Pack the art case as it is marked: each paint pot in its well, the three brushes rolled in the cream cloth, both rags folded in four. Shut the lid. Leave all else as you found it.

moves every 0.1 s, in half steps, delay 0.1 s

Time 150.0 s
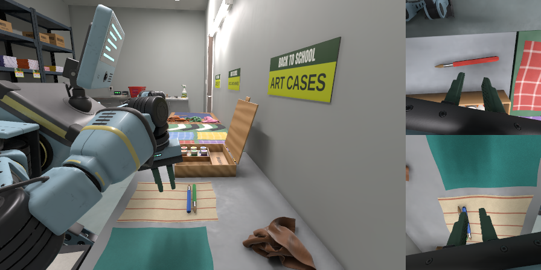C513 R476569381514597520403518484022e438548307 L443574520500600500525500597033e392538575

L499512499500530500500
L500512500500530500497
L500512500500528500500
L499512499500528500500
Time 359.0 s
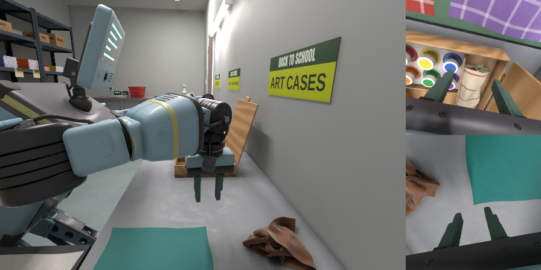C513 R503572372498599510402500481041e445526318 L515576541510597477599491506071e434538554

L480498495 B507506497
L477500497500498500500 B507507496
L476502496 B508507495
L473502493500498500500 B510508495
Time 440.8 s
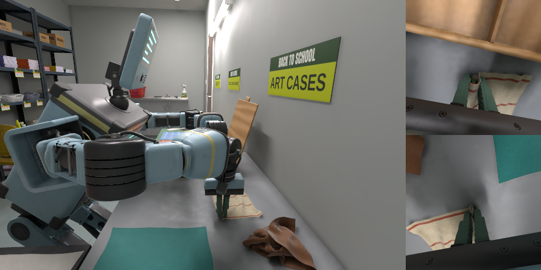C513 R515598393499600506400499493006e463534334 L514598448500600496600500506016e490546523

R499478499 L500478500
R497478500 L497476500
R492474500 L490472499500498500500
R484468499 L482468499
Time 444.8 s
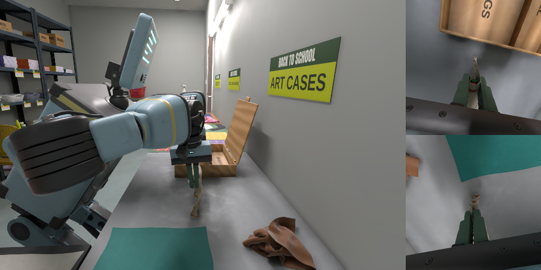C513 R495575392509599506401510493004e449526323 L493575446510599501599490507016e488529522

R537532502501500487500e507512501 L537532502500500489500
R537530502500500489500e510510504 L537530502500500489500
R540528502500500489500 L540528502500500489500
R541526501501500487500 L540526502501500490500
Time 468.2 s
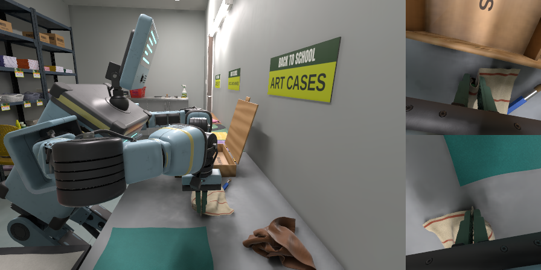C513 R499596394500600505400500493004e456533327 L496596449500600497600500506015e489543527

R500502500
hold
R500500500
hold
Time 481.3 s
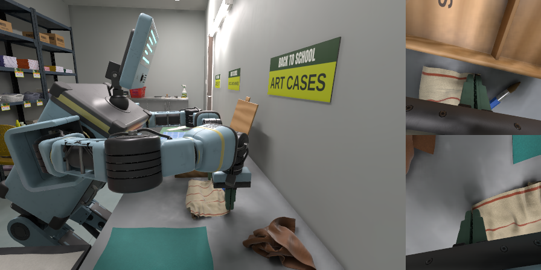C513 R521595399500600505400500493002e468534340 L510596452500600498600500507002e489543527

R483458497 L489470497501500501500
R479460496e486478489 L484472496
R476462496e483478486 L483472495
R474462495e486482489 L482474496
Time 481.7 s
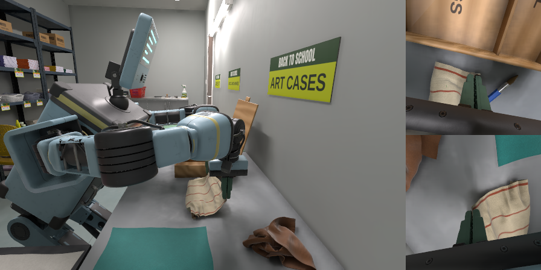C513 R517585399500600505400500493002e466530338 L508589452500600499600500506002e489540527

R474462495e484484487 L483474497
R473462496e484480490 L483474497
R473462496 L482474496
R472468495 L479478496
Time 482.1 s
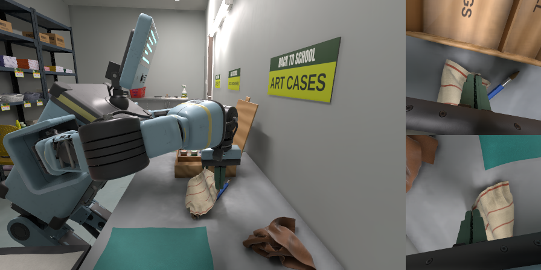C513 R512576397500600505400500493002e462526335 L504583451500600499600500506002e489537526

R466474495 L474482495e497482500
R462480496 L472488495
R459484493 L469490495
R456488493 L467492493
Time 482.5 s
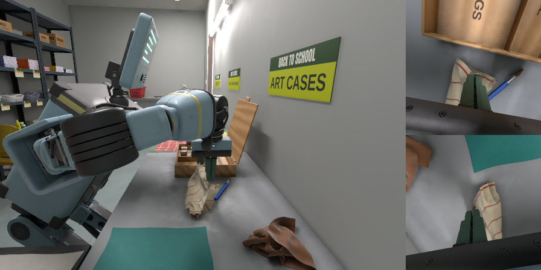C513 R504570396500600505400500493002e458523332 L498579450500600499600500506002e488533526

R456488493 L466492495
R458488495 L466492495
R458488495 L466492495
R459490493 L469494495
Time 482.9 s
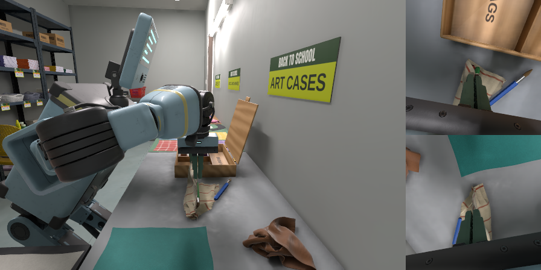C513 R495568395500600505400500493002e453523328 L491577448500600499600500506002e488532525

R467492496 L477496495
R479494499 L486496497
R490498499 L493498499
hold
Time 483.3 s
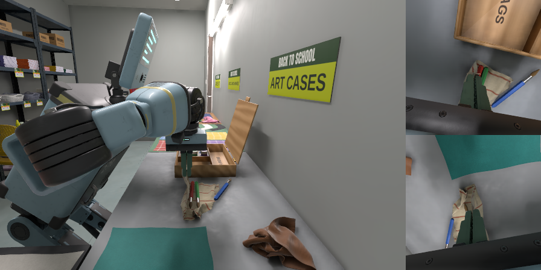C513 R488566394500600505400500493002e450523325 L486576447500600499600501506002e488531524

hold
hold
hold
hold
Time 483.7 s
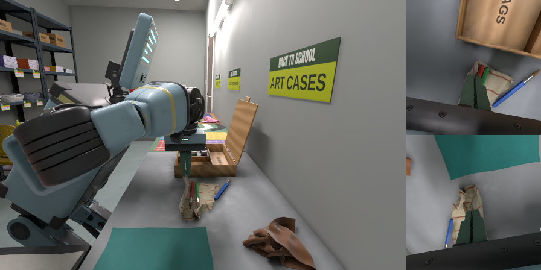C513 R487566394500600505400500493002e449523325 L485576447499600499600501506002e488531524

hold
R490502499501500504500e494492500 L494502500
R477506497500500508500e493498496 L484504499500500503500
R462510496499500513500e496506496 L473506499500500508500
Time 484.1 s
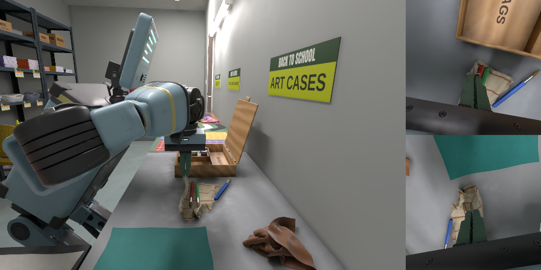C513 R486566394498600505400499493002e449522325 L485576447499600499600501506002e488531524

R449514498500500520500e494506494 L466508498500500511500
R445516496500500523500 L463510495499500513500
R442518494499500521500 L462512496497500511500
R443522495499500521500 L462516496499500510500
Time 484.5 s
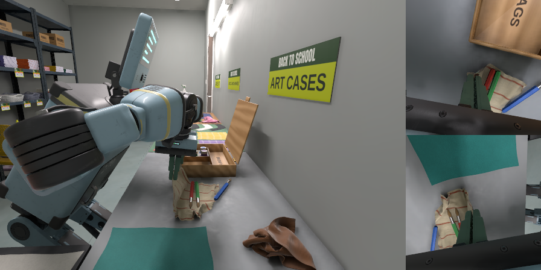C513 R476569393485599505401486493002e447523323 L478578446492600498599508506002e489534523

R448528496499500521500 L465518496500498511500e501508496
R455534495499500518500 L469524495500500511500
R459538496500500517500 L472530495499500510500
R460540498500500517500 L473532496499500510500
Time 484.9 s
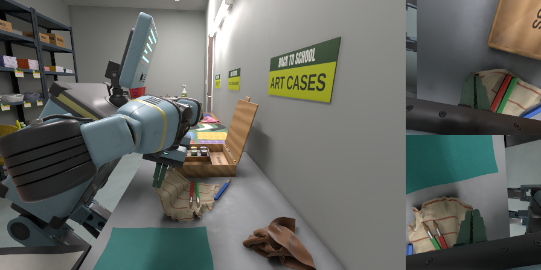C513 R465575391471596504404471493002e446527321 L470582445484599497598516507002e489536522

R460542498499500516500 L475530497499500510500
R465544496499500513500 L476532496500500508500
R470546496499500513500e500518497 L480534497500500506500
R477548497499500510500e500516494 L486534497500500506500
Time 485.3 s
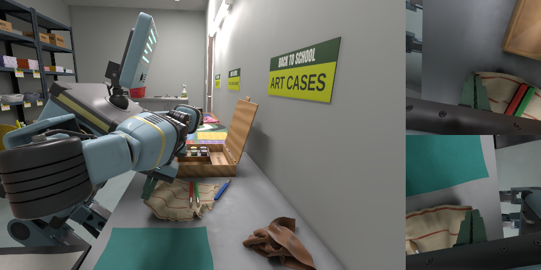C513 R456584391460592503408460494002e445532319 L464589445477597497597523507002e490542522

R483546497500500506500 L491532497500500506500
R487538499499500504500 L494526497499500504500
R493526499499500504518 L496518499499500501518
R497512500
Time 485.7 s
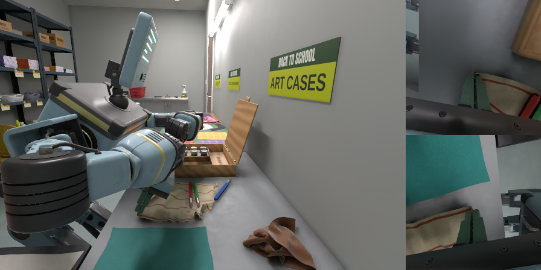C513 R452594390455589502411455494002e446537319 L462596444473596497596527506002e490548521

L500502500
L500500500
hold
hold
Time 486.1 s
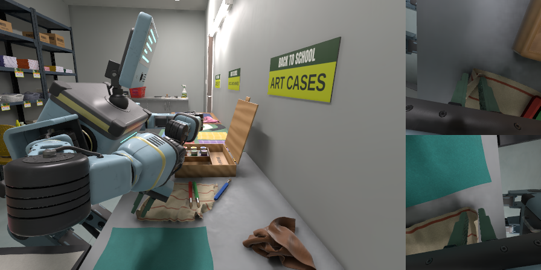C513 R451595390454589502411454494020e446537319 L462597444473596496596527506020e490548521

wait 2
R500494500 L500494500
R500488500 L500488500
R500478500 L500478500
R500472500500500500510 L500470500500500500528
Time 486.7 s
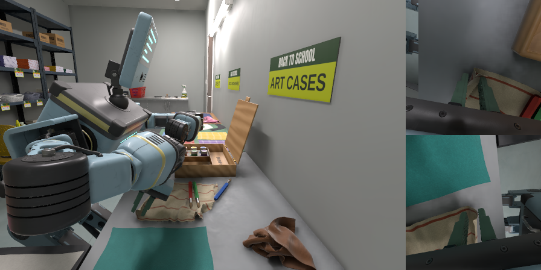C513 R452594390454589502411454494020e446537319 L462595444473596496596527506020e490547521

R506470500501500499500 L504470499
R514472500501500496500 L508472497
R531476500501500490500 L521476496499500496500
R548482499501500487500e504480507 L534482494498500490500
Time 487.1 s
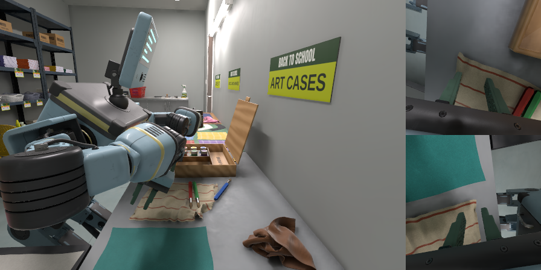C513 R453588390456590503411456494030e445535318 L462589444473596496596527506048e490544521

R559486499501500484500e506484508 L542486491498500490500e499480499
R564488498501500482500e509490508 L545486488498500490500
R566488498503500480500 L547486490497498489500
R566490498503502480500 L545488491498498487500
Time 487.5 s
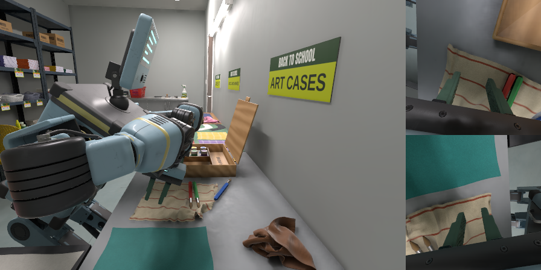C513 R465584390466594504406467493030e446531320 L471585442480598495598520506048e490540520

R568488499503502480500 L547486490498500487500
R568488499503500480500 L547488490497500489500
R566488498503500480500 L545488491497500489500
R565488499503500480500e507490507 L547486490497500489500
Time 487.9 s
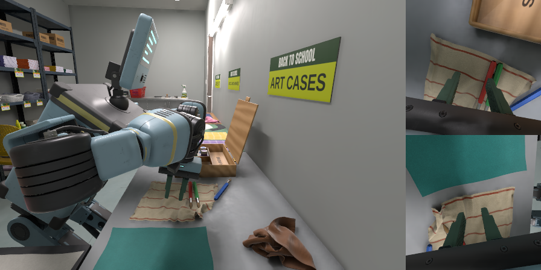C513 R480582390481598507402481493030e448531322 L482582440489599493599511506048e490538520

R565488499503500480500e509490508 L545486488497500489500
R562488499501500482500e509490508 L542488491498500490500
R548492499501500484500 L534492494500498492500
R531494500500500489500 L523494497499498493500
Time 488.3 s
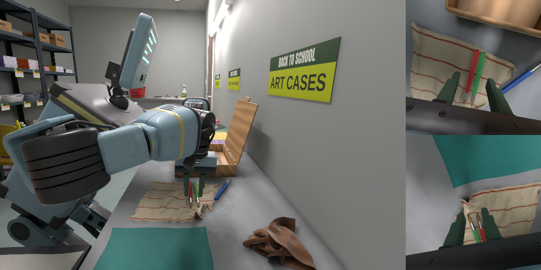C513 R495579390495599509400495493030e451529324 L491580438497600492600503506048e489535518

R516496498 L510496498
hold
R500500500
hold
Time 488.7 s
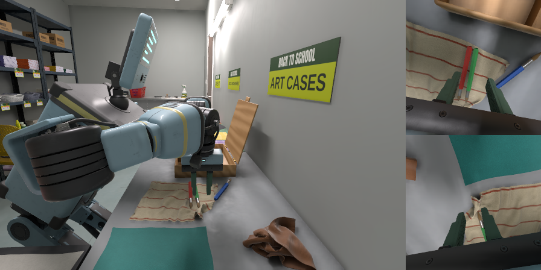C513 R499578390500600509400500493030e451528324 L495579437500600491600500507048e489535518

R500502500500500500496
R501506501
R503514503
R504520501
R506526503
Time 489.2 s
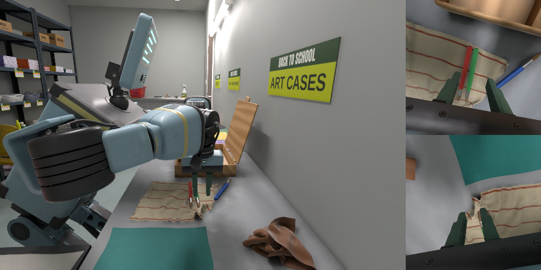C513 R499580390500600509400500493026e452529325 L494579437500600491600500507048e489535518

R507528504
R507528504
R506522503
R504516501
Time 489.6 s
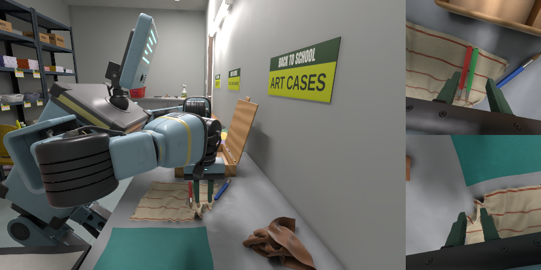C513 R501586391499600509400500493026e453532325 L495579437500600491600500507048e489535518

hold
hold
R500500500
hold
hold
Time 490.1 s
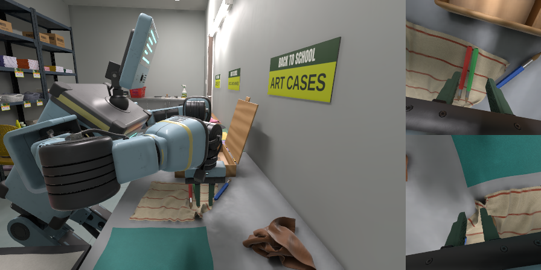C513 R501588391500600509400500493026e454533325 L494579437500600491600500507048e489535518

R501504501500502497500
R504512501499502496500
R507520501496500493500
R510524504494500489500
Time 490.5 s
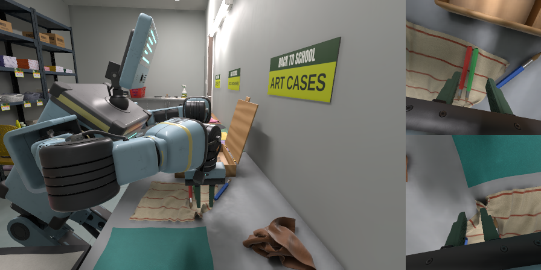C513 R502590391502600508400502494026e454533325 L494579437500600491600500507048e489535518

R507524504496500490500
R504522501497500494500
R503518500499500496500e500500500
R500514500
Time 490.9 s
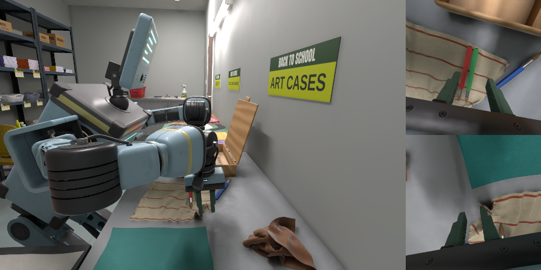C513 R503595392508600505401508494026e455535326 L494579437500600491600500507048e489535518

R500512500
R500514500
R500512500
R500508500
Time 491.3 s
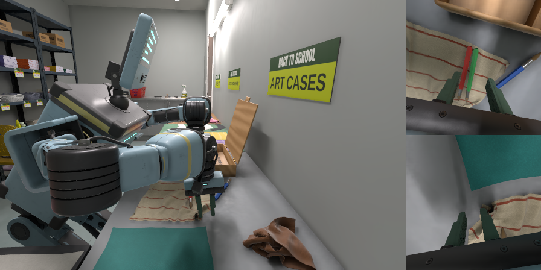C513 R503598392509600505401509494026e455535326 L495579437500600491600500507048e489535518

hold
hold
hold
R501500499499500501500
R501502499
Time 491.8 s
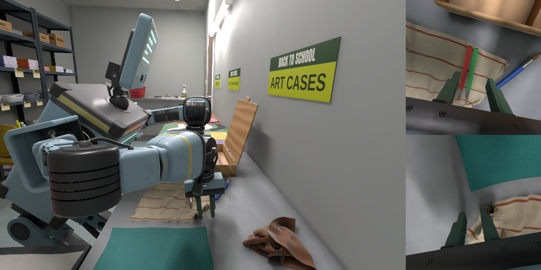C513 R503598392509600505401509494026e455536326 L494579437500600491600500507048e489535518

R500504500
R500504500
R506504500
R513504498
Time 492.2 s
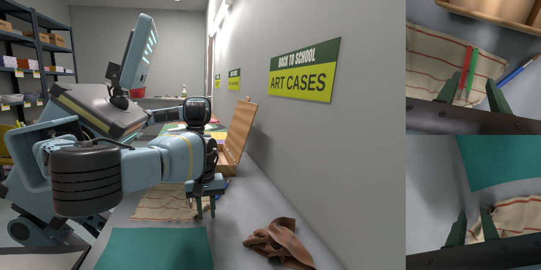C513 R504599392508600504401508494026e455536326 L494579437500600491600500507048e489535518

R517504500
R518504498
R520504497
R520502497
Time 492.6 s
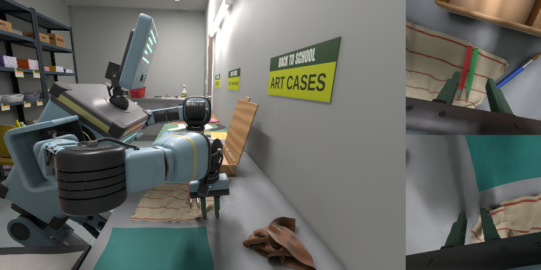C513 R507599391508600504401508494026e457536327 L494579437500600491600500507048e489535518

R520502497
R520502497
R518502498
R520502500
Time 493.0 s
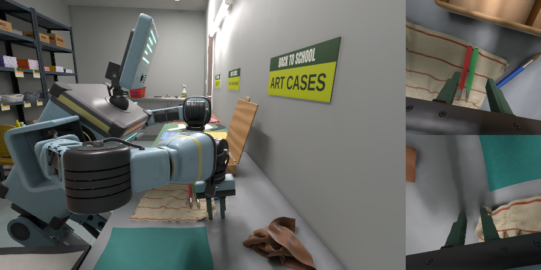C513 R511599391508600504401508494026e458536328 L494579437500600491600500507048e489535518

R520504500
R518502498
R514502497
R507502499499500499500
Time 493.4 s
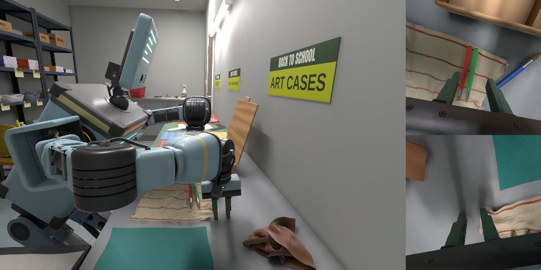C513 R515599391508600504401508494026e460537330 L494579437500600491600500507048e489535518

hold
hold
R500498500
R500492500
R501486501
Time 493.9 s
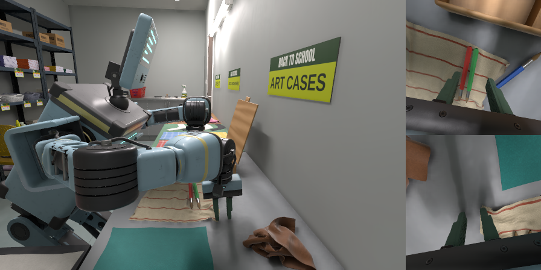C513 R516599391508600503401508494026e461537331 L494579437500600491600500507048e489535518

R500478500500500500503
R496474499501500501500
R490472499503500503500
R484470499506498506500
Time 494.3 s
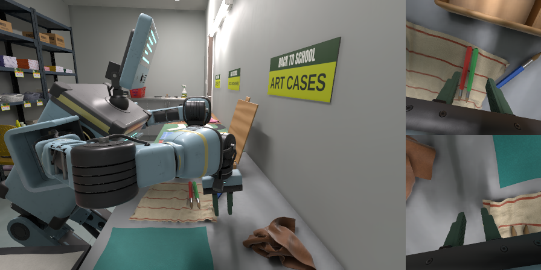C513 R515595391508600504401508494029e460535330 L495579437500600491600500507048e489535518

R482468496504498507500
R479468496506500508500
R479470496506500508500
R484476496506500506500
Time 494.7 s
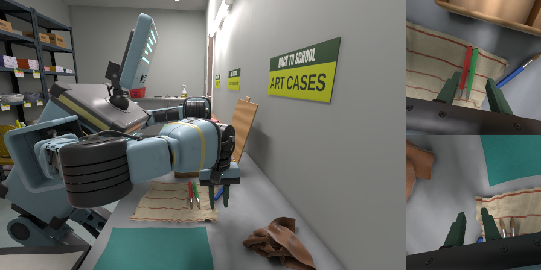C513 R511588390503600508400503493029e458534328 L494579437500600491600500507048e489535518

R490482499
R494492500501500501500
hold
hold
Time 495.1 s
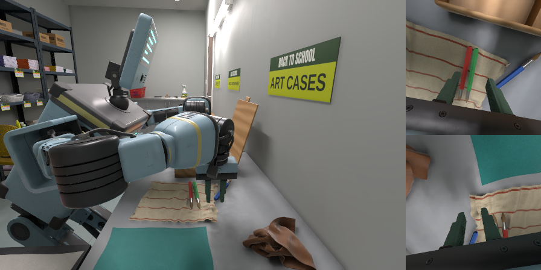C513 R509584389500599510400501493029e456533327 L494579437500600491600500507048e489535518

hold
L499508496500500500497
L498516490
L497526483503500500500
L496532479
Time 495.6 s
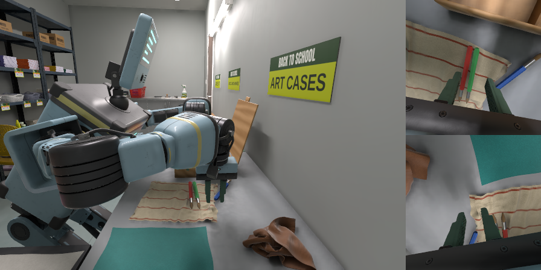C513 R509584389500599511400501493029e456533327 L494580436500600491600500507045e490536517

L494536477503500500500
L496536479503498500500
L496534479503498500500
L496532482
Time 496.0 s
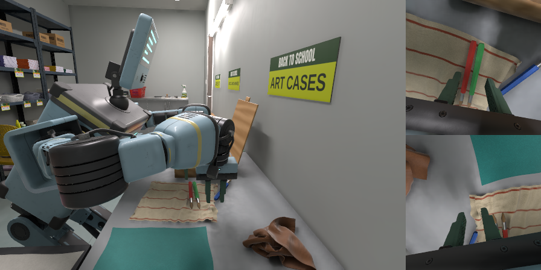C513 R509584389500599511400501493029e456533327 L493588432500600494600500508045e490539512

L497526489501500499500
L500522494
L500518497
L500516500
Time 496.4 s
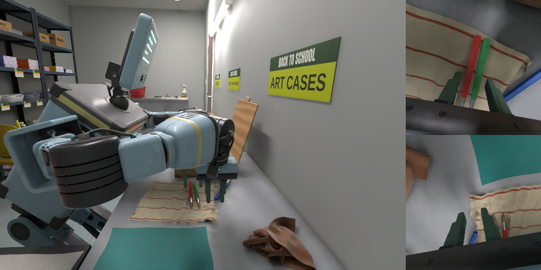C513 R509584389500599511400501493029e456533327 L493594429501600495600500508045e490542508

L500516500
L501514501
L501512501
L500508500
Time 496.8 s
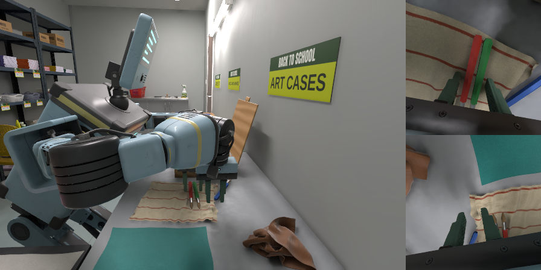C513 R509584389500599511400501493029e456533327 L493598429501600495600500508045e490544508

Le500494500
Re499490501
hold
hold
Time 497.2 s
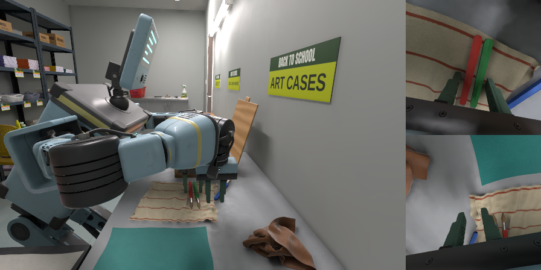C513 R509584389500599511400501493029e456532327 L493599429501600495600500508045e490544508

L500500500500500500497
hold
L500500500500500500497
hold
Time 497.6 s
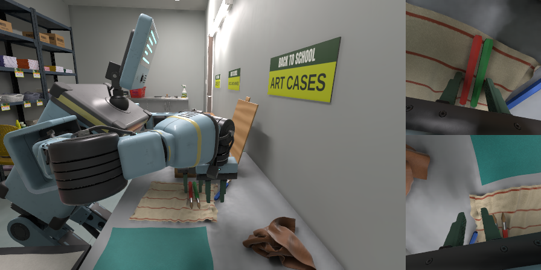C513 R509584389500599511400501493029e456532327 L493599429501600495600500508042e490544508

L500500500500500500497
hold
L500500500500500500497
hold
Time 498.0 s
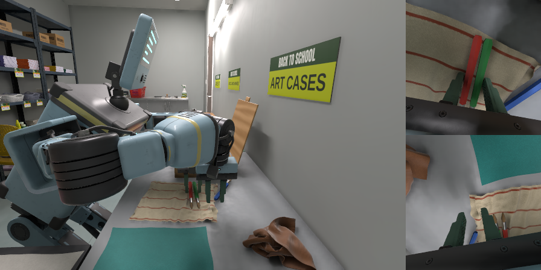C513 R509584389500599511400501493029e456532327 L493599429501600495600500508036e490544508

L500500500500500500497
hold
L500500500500500500497
hold
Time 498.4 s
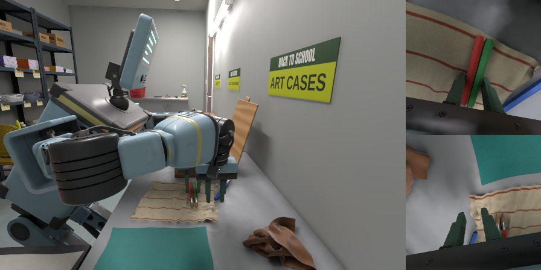C513 R509584389500599511400501493029e456532327 L493599429501600495600500508030e490544508

L501502501500500500497
L501502501500500500497
L500502500500500500497
hold
